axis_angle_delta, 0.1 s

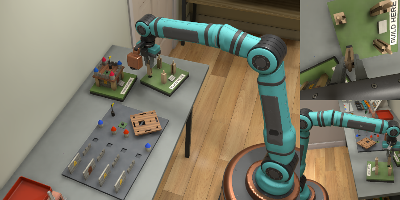R 701 -331 108, 0 1 -100, -88 47 1, 18. Camera 491 995 1214, 11 -69 -71, -99 -12 -4

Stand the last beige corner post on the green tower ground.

position: 0.0 -0.2 -0.5; rotation: -0.96 -0.22 0.17 0.2; gripper: 0.0
